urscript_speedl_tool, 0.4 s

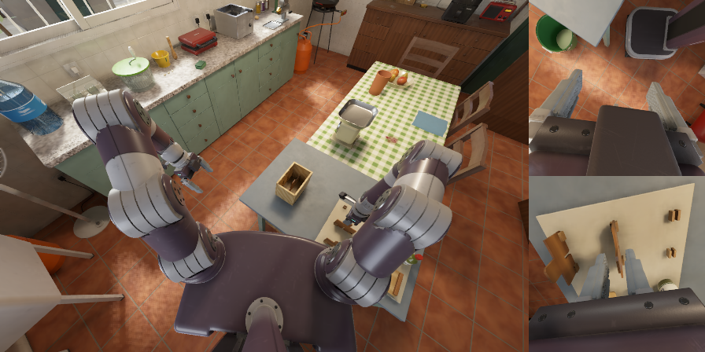R 397 823 267, 0 100 0, 60 0 80, 26. L -254 642 379, 39 92 -9, -24 0 -97, 94. Base. Camera 948, 0 85 53, 100 0 0

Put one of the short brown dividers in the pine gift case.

speedl(in_tool([0.000, -0.001, 0.066, 0.01, 0.00, 0.02]), a=5) # right
rq_move(185) # right
speedl(in_tool([0.000, 0.000, 0.000, 0.00, 0.00, 0.00]), a=5) # left
rq_move(0) # left
set_base([0.000, 0.000, 0.000])
